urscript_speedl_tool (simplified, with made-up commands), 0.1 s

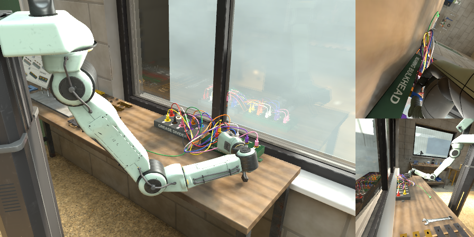R 248 685 1190, 49 22 84, -86 0 51, 0, tips 20 43 129, 24 68 132, 8 54 76, -14 52 67. Base. Camera 742, 0 44 90, 100 0 0

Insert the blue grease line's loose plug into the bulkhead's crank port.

speedl(in_tool([0.015, -0.004, 0.007, 0.00, 0.00, 0.00]), a=5)
rq_move(255)
set_thumb([0.000, 0.000, 0.000])
set_index([0.000, 0.000, 0.000])
set_middle([0.000, 0.000, 0.000])
set_ring([0.000, 0.000, 0.000])
set_base([0.000, 0.000, 0.00])
